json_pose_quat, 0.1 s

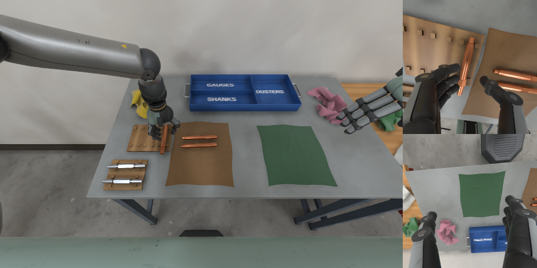R 405 -445 288, 0 0 -100, 0 100 0, 126, tips 0 -75 145, 23 74 147, 0 74 147, -23 74 147. L 536 144 65, -1 0 -100, 15 -99 0, 38, tips 0 28 145, 23 -27 147, 0 -27 147, -23 -27 147. Base. Head 0 54. Camera 128 -1 625, 58 0 -81, 0 -100 0
{"right": {"position": [0.405, -0.445, 0.288], "rotation": [0.001, 0.000, -1.000, -0.001], "gripper": 0.126, "thumb": [0.000, -0.075, 0.145], "index": [0.023, 0.074, 0.147], "middle": [0.000, 0.074, 0.147], "ring": [-0.023, 0.074, 0.147]}, "left": {"position": [0.536, 0.144, 0.065], "rotation": [0.001, 0.997, 0.074, -0.003], "gripper": 0.038, "thumb": [0.000, 0.028, 0.145], "index": [0.023, -0.027, 0.147], "middle": [0.000, -0.027, 0.147], "ring": [-0.023, -0.027, 0.147]}, "base": [0.000, 0.000, 0.000], "head": [-0.001, 0.949]}

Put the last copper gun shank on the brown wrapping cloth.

{"right": {"position": [0.405, -0.446, 0.288], "rotation": [0.001, 0.000, -1.000, 0.000]}, "left": {"position": [0.538, 0.153, 0.061], "rotation": [0.000, 1.000, 0.026, -0.001], "gripper": 0.039, "thumb": [0.000, 0.029, 0.145], "index": [0.023, -0.027, 0.146]}, "head": [-0.003, 0.949]}
